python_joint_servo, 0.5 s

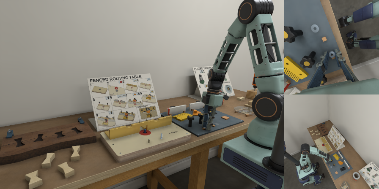R joints -1 16 -16 134 19 34 -113, 354 -53 23, -1 11 -99, -99 14 2, 24. Torso joints 285. Base. Camera -291 760 474, 82 -50 -28, -51 -86 2
arm.servo_j([-0.015, 0.287, -0.287, 2.341, 0.330, 0.585, -1.971])
arm.gripper.move(0.024)
torso.move(0.285)
base.move(0.000, 0.000, 0.000)

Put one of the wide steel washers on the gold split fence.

arm.servo_j([-0.036, 0.236, -0.304, 2.326, 0.285, 0.644, -1.922])
arm.gripper.move(0.020)
